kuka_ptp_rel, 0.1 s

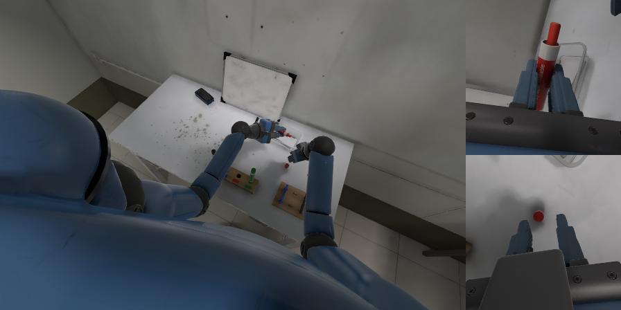R joints -13 15 90 8 -88 -25, 571 -69 855, 26 21 -94, 63 -77 0, 34. L joints -6 11 85 49 -51 62, 644 29 910, 62 -65 -44, -62 -5 -78, 19. Torso joints 695. Base. Camera 91 27 1603, 45 19 -87, 40 -92 0

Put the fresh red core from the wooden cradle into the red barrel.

R: PTP_REL {A1 -0.62, A2 -1.23, A3 -0.57, A4 -0.60, A5 2.88, A6 2.20}
L: PTP_REL {A1 1.53, A2 -0.79, A3 1.13, A4 2.19, A5 -2.21, A6 2.52}
L: GRIP(0.0)
